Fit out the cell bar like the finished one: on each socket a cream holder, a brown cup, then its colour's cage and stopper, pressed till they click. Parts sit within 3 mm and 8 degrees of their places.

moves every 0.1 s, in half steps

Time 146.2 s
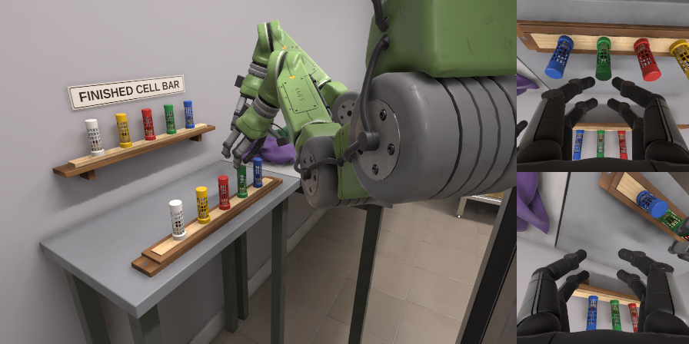C521 R488551474466594502495500400045t519469647i518530646m482530647r482470647e560532430 L487563436455585529446500416022t519519647i518481646m482485646r482515646e530536347

L501496497t499495500i500505500m500504500r500496500
Lt500495500i500505500m500505500r500495500
Lt500495500i500505500m500505500r500495500
Lt500495500i500505500m500505500r500495500
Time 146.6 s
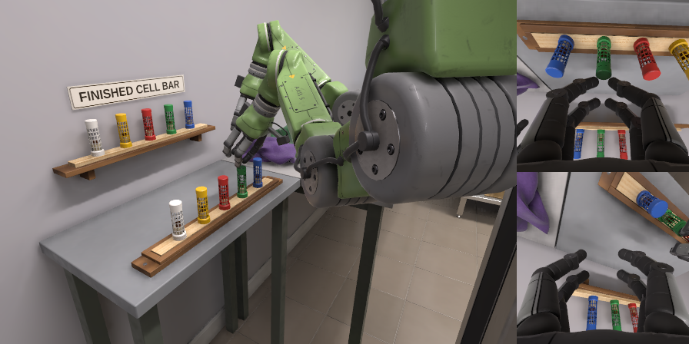C521 R488551474466594502495500400045t519469647i518530646m482530647r482470647e560532430 L487562436455585529446500416011t518514646i518487646m482490647r482510647e530536347

Lt500495500i500505500m500505500r500495500
L499500498t500495500i500505500m500505500r500495500
Lt500495500i500505500
Lt500495500i500505500
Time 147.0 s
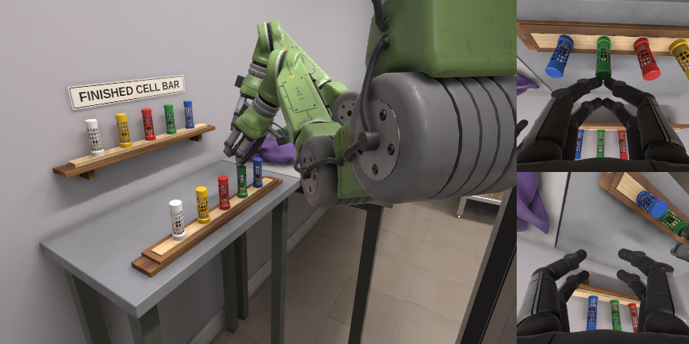C521 R488551474466594502495500400045t519469647i518530646m482530647r482470647e560532430 L487563436455585529446500416000t518508647i518492647m482493647r482507647e530536347

L501500497t500496498i500506497m500508496r500492496
Lt500484491i500524486m500526485r500474485
Lt500488494i500518491m500520490r500480490
L501502497t500496499i500506498m500509497r500491497
L501510497t500499499i500503499m500505498r500494498
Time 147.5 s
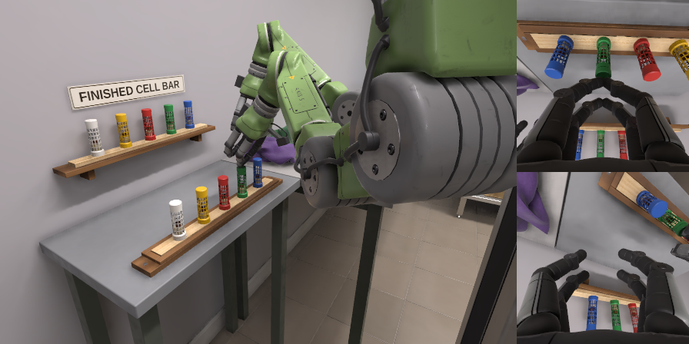C521 R488551474466594502495500400045t519469647i518530646m482530647r482470647e560532430 L487563436455585529446500416000t518506646i518494646m482494647r482506647e530536347

L501516497r500495498
L501522497t500486492i500521488m500523486r500476486
L501528497t500472482i500537472m500541468r500460468
L499534496t501464472i500547455m500549451r500451451
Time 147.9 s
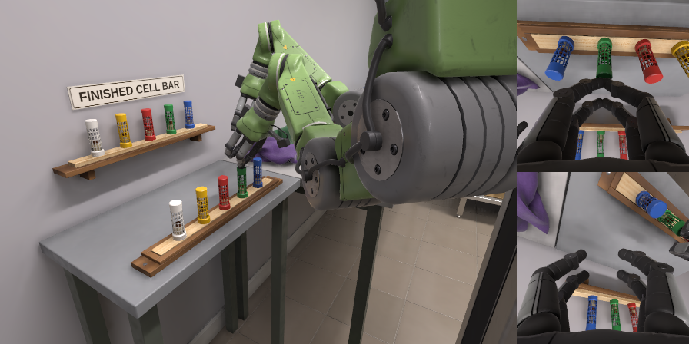C521 R488551474466594502495500400045t519469647i518530646m482530647r482470647e560532430 L488564436455584530446501416000t517505645i518496644m482495646r482505646e530537346

R498500501 L499538496i500546457m500549453r500451452
L499540496t501465474r500451454
L499528496i500546459
L499506496
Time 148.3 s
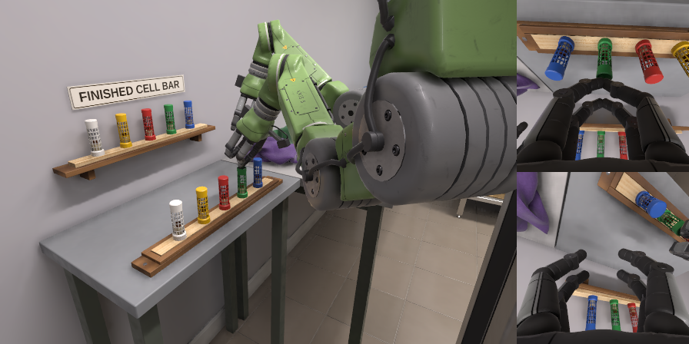C521 R488551473466594502495500400045t519469647i518530646m482530647r482470647e560532430 L488564436455584530446501416000t517504644i518496644m482496646r482504646e530537346

L499494496
L499492496
Li500547458
Li500547457
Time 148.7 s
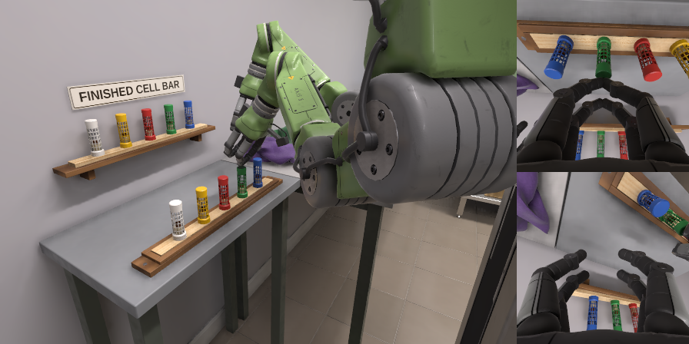C521 R488552474466594502495500400045t519469647i518530646m482530647r482470647e560532430 L487563436455585529446500416000t518504644i518495645m482496646r482504646e530536347

hold
hold
L504480499499500498500t500466475i500546458m500548455r500452455
L508460497t500478485i500534474m500536472r500464472
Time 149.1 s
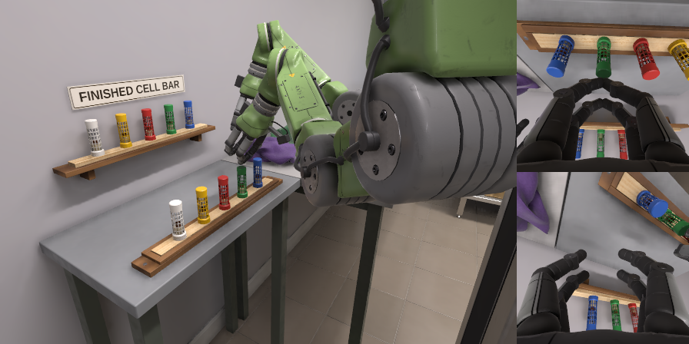C521 R488551474466594502495500400045t519469647i518530646m482530647r482470647e560532430 L488561436456585529445500416000t518504644i518495645m482496646r482504646e530536347

L520444497496500495500t500505498i500502495m500503494r500497494
L532444496495500491500t501525502i500476502m500476501r500524501
L537458496494500489500t501527502i500472503m500472501r500528501
L530482494495500491500t500521503m500475503r500525503
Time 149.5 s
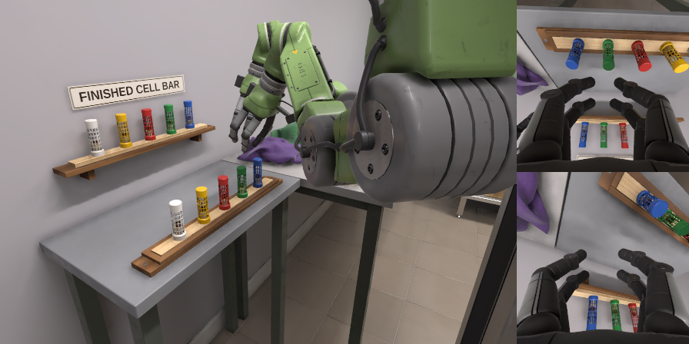C521 R488551474466594502495500400045t519469647i518530646m482530647r482470647e560532430 L494551435461588526445500416035t519527646i518476646m482476646r482524646e530530350

L516496497496500495500i500487501r500513501
L506500498i500496500m500496500r500504500
hold
hold
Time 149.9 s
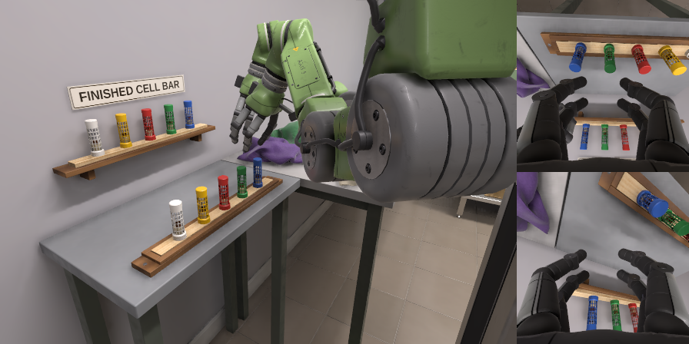C521 R488551474466594502495500400045t519469647i518530646m482530647r482470647e560532430 L495551435462589525445500416047t518532647i518469647m482469646r482531647e530529351

Lt500499500
Li500501500m500501500r500499500
hold
hold
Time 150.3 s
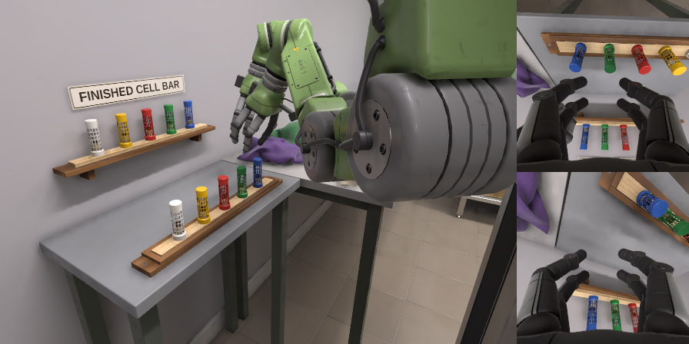C521 R488551474466594502495500400045t519469647i518530646m482530647r482470647e560532430 L495551435462589525445500416046t518531647i518469647m482469646r482531647e530529351

hold
hold
hold
hold
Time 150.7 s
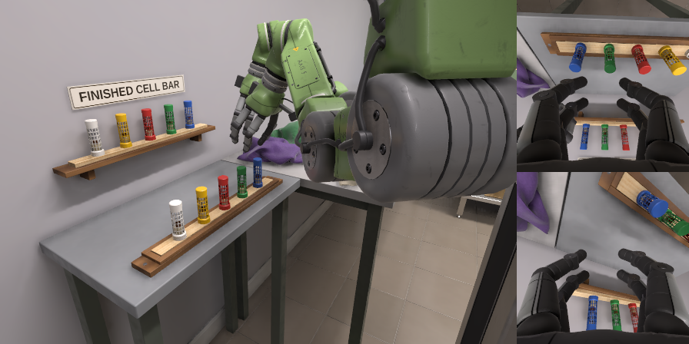C521 R488551474466594502495500400045t519469647i518530646m482530647r482470647e560532430 L495551435462589525445500416045t518531647i518469647m482469646r482531647e530529351

done
